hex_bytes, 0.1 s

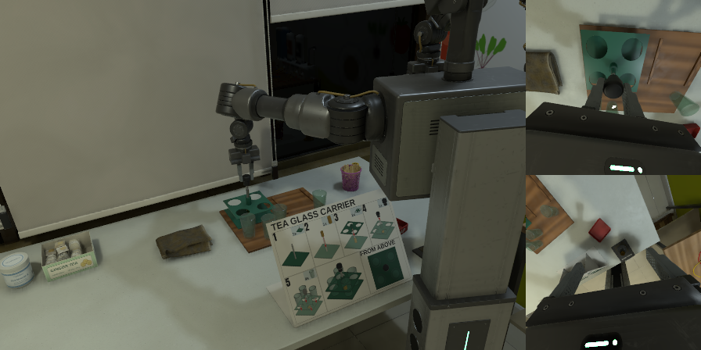R 494 422 1331, 0 100 0, 100 0 7, 110. L -115 731 1461, 0 100 0, 97 0 25, 32. Base. Camera 913, -3 44 90, 100 7 0

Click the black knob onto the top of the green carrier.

8008008008008008000008017FE81A800800800FFF800800800
